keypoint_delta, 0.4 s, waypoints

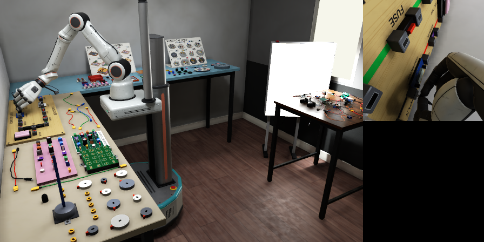R -1032 620 1713, -80 59 -9, 15 6 -99, 0, tips 25 53 155, 26 79 157, 9 63 92, -14 60 82, -31 59 74. Base. Camera 1516, -1 39 92, 100 2 0

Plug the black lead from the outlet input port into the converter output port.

R503496500495494498495494498t501515493i502486493m500501498r500500498l501500499 B500500500
